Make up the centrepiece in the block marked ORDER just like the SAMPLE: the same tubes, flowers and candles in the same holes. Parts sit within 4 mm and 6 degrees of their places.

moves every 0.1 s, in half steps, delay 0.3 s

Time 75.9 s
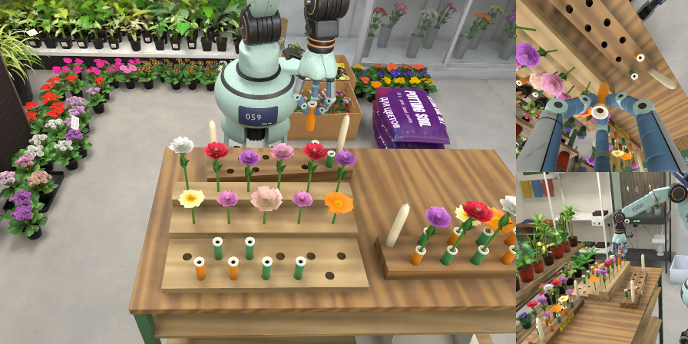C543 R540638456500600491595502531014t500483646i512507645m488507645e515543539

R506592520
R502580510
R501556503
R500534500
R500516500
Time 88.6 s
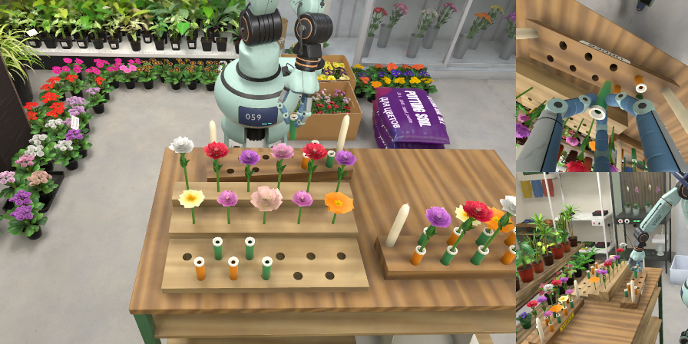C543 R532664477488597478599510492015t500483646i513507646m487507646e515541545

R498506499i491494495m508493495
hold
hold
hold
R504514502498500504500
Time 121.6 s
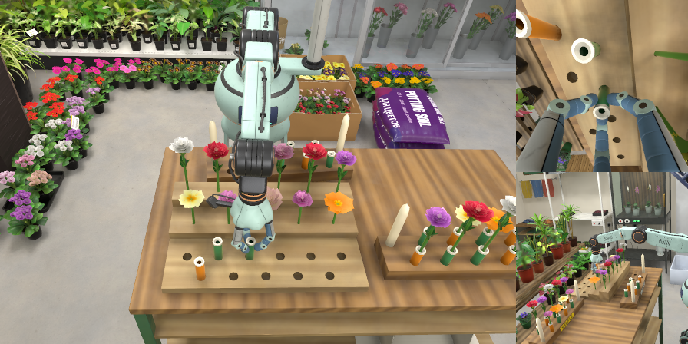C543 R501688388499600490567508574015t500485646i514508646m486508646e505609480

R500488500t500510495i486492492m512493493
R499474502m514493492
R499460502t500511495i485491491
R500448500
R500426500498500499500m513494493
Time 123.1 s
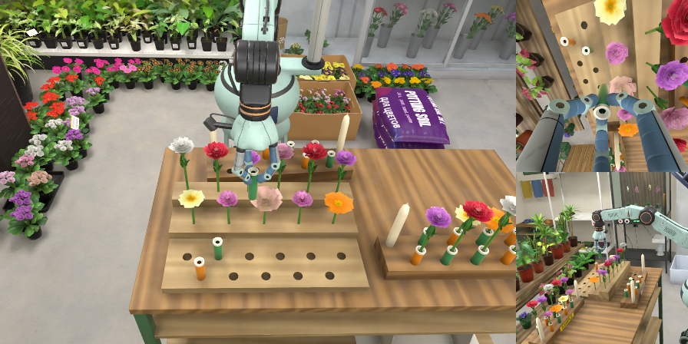C543 R502639404500600490567507574014t500486646i514508646m486507646e505572498

R507474607
R507492609
R506512606
R504536599i484490490m515494492
R505556588503498499500
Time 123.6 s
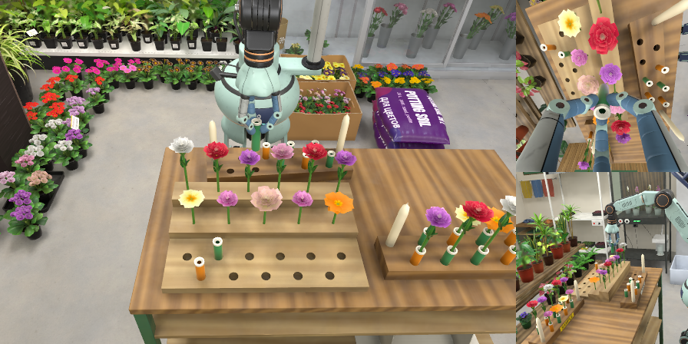C543 R503630432500600490567507574014t500486646i514508646m486507646e507550524

R505574575
R503588563
R502596547502500501500
R503600537
R502592523502500501500
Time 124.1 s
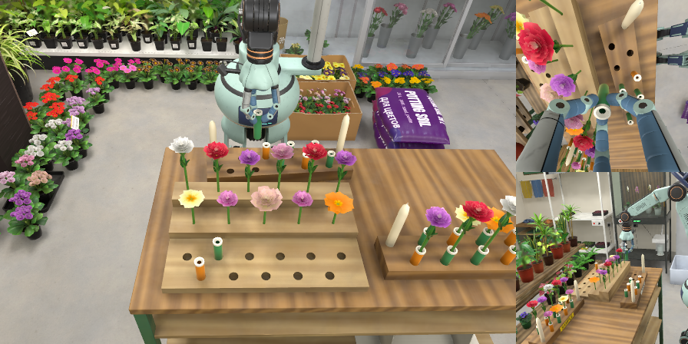C543 R505646455500600491566507575014t500486646i514508646m487508646e507543538

R502580514
R501556507
R499532502
R500516500
R500506500
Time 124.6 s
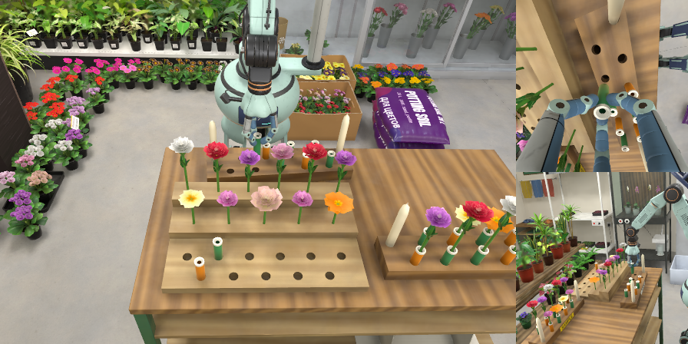C543 R505669461500600492566506575014t500486646i514508646m487508646e507546530

R500502500
hold
hold
R499514497502500501500
R497526496506500501500
R499526497
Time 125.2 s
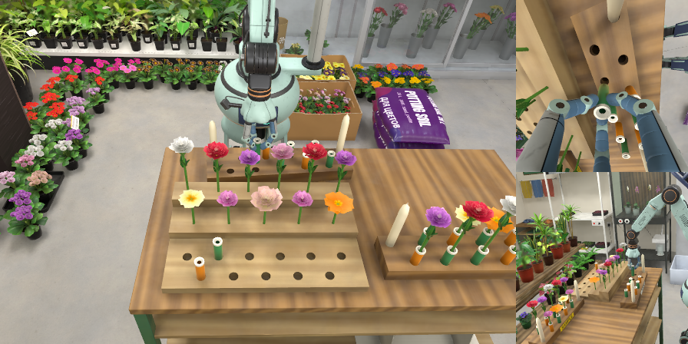C543 R505671461500600492566506575014t500486646i514508646m487508646e507547529

R499522497502500501500
R500518500
R500514500
R500514500
R500514500
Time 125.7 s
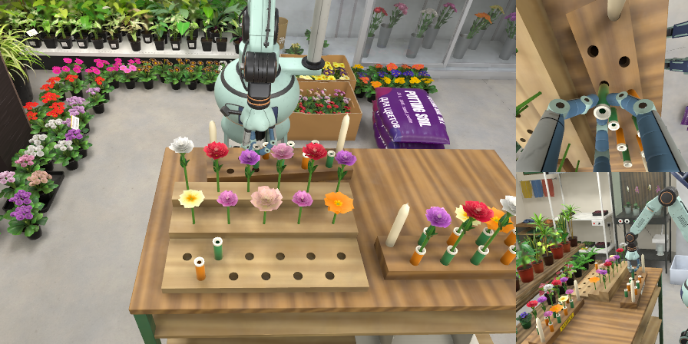C543 R505677461499600495566504575014t500486646i514508646m487508645e507550523

R500516500
R500520500
R500522500
R500522500
R500518500
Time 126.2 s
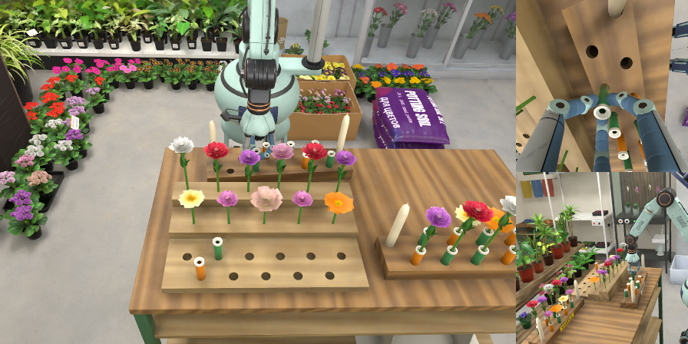C543 R505681461499600495566504575014t500486646i514508646m487508645e507552520

R500514500
R500508500
hold
hold
R500500500t501508496i487493493m511495495
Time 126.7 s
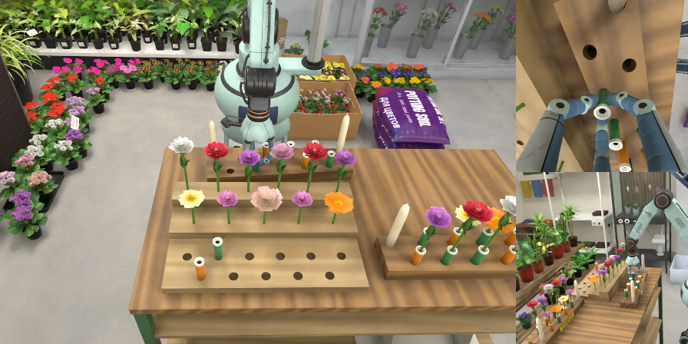C543 R505686461499600495566504575014t500486646i514508646m487508645e507554517

Rt500503499i495497498m504498499
Rt500499500i501500500m499501500
Rt500497500i503501500m497502500
Rt500496500i504502500m496502500
Rm497502500
Rt500497500m499501500
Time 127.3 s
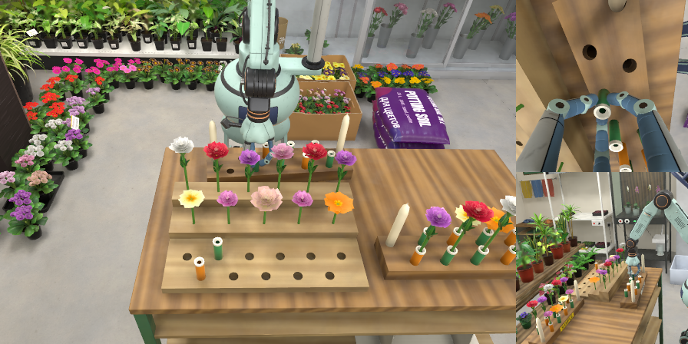C543 R505686461499600495566505575018t500484646i516509647m485509646e507554517

Rt500497500i501501500m499501500
hold
Rm499501501
hold
Rm499500500
hold
R500496500t500496500i503502500m496502500
R500478500
R500452500i503502500
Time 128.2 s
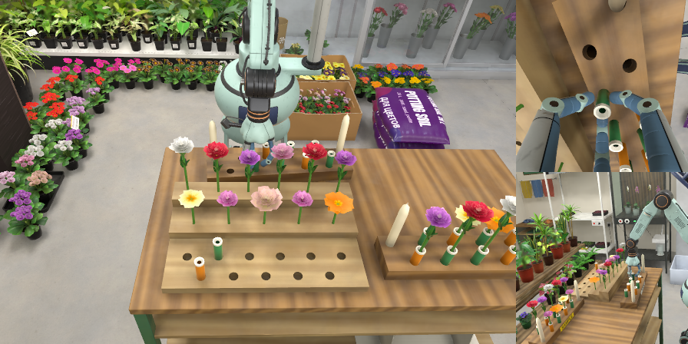C543 R505686461499600495566505575027t500479646i519511647m482511647e507554517

R499424502
R498404499
R495396487
R492398470500500500500
R487408448498500499500
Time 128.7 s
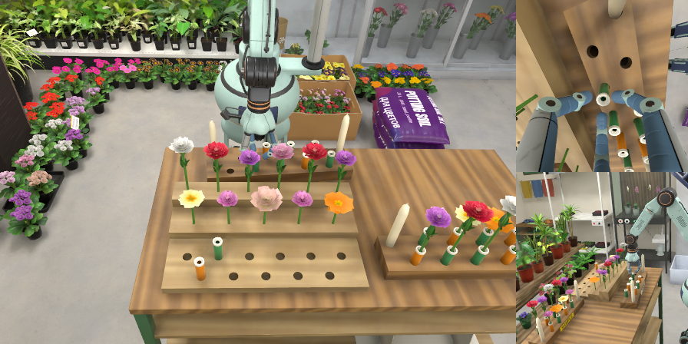C543 R505673461499600495566505575035t500475646i522513647m478513647e507547528

R484422431497500501500
R483442413497502501500
R484460402
R483478395
R482494392497500501500
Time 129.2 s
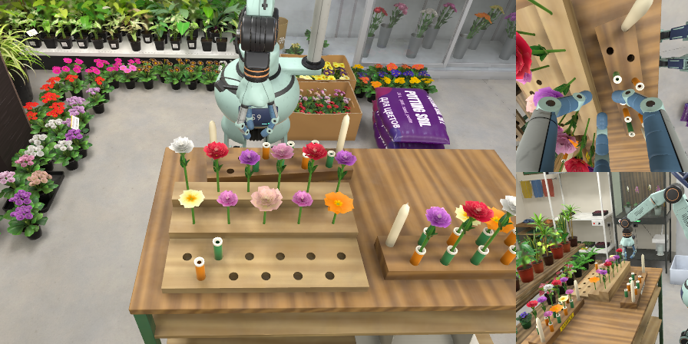C543 R501648448499600493566506575035t500475646i522513647m478513647e506547529

R479512393496502500500
R477522394496502500500
R473534397
R471542402496500500500
R464550408494500499500
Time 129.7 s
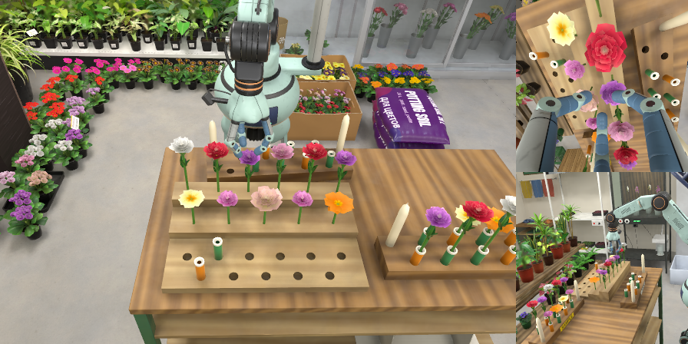C543 R496646419499600492567507574035t500475646i522513647m478513647e504563506

R459556413494502499500
R457562427495502502500
R460570439495500502500
R472570460496500500500
R487566481
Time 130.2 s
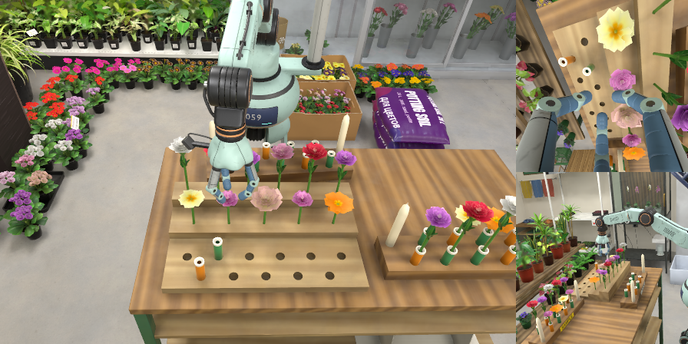C543 R487658395499599489568509573035t500475646i522513647m478513647e498592486

R494550493
R499532497
R500518500
R501508498500500500500
hold
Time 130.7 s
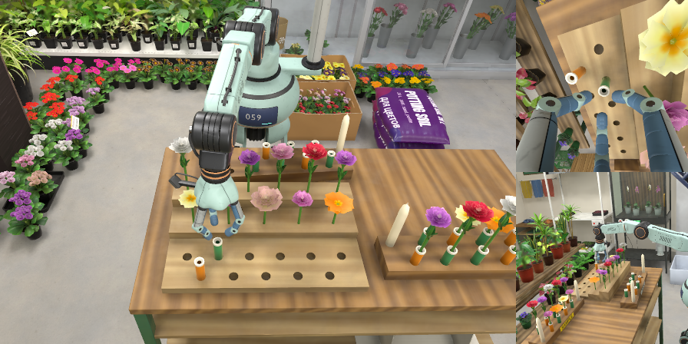C543 R481675388498599488568510573035t500475646i522513647m478513647e495606481

hold
hold
hold
R500508500
R500520500
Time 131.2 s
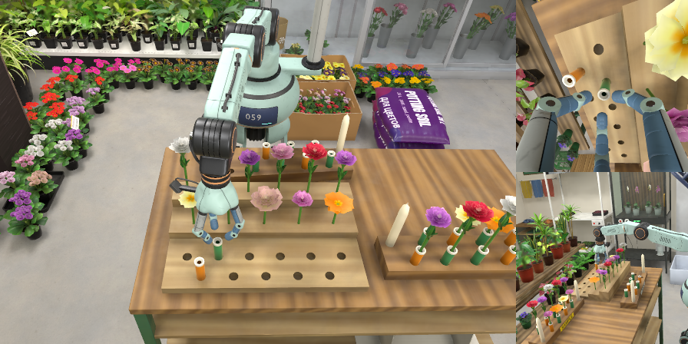C543 R482676387498599488568510573035t500475646i522513647m478513647e495606481

R500532500
R500540500
R500540500
R501530498t500504500i496497500m505497500
R501516498
R500510500i496498500
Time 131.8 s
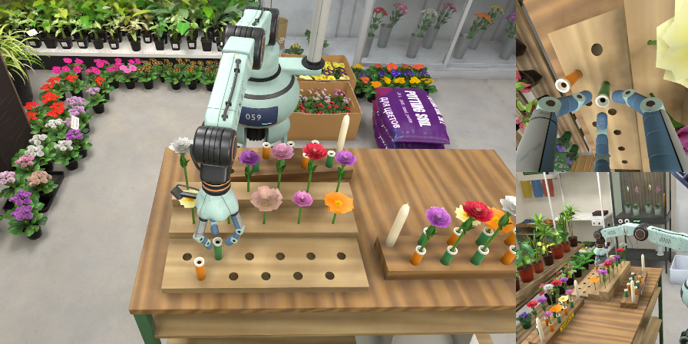C543 R482684388499599488568510573035t500475646i522513647m478513647e495609480

Rt500502499i496498498m504497498
Rt500499501i499500500m501499500
Rt500503499i496497498m505497498
Rt500503501i497499501m503499501
Rt500504500i497498500m504498500
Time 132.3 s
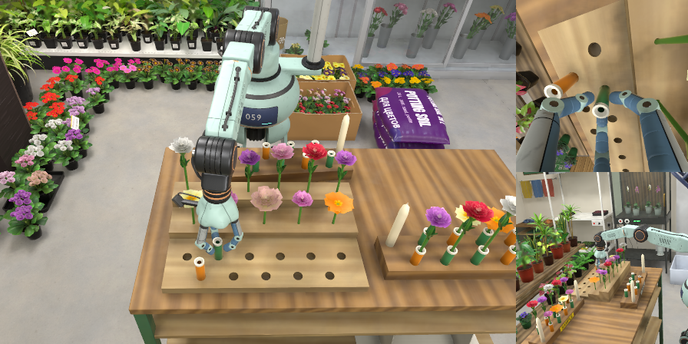C543 R482688387498599488568510573024t500479646i517510646m483510646e495610480

Rt500504501i497499501
Rt500505500i501500500m500500501
Rt500502499i498499499m503499499
Rt500504497i493496496m507496496
Rt500506496i488493494m512493493
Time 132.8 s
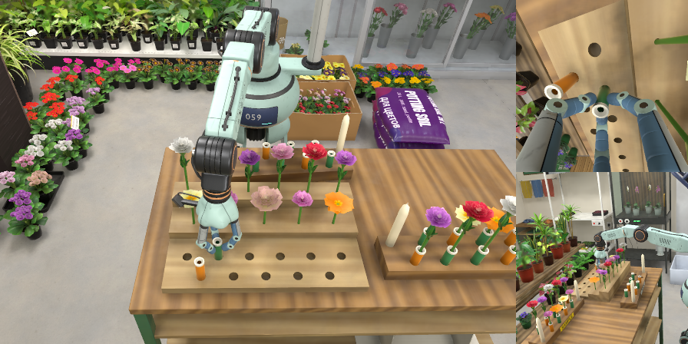C543 R482687387498599488568510573018t500483647i515509647m486508647e495610480

hold
hold
R500488500t500510495i485492492m515493492
R500474500t500511495m516492491
R500462500i484492491
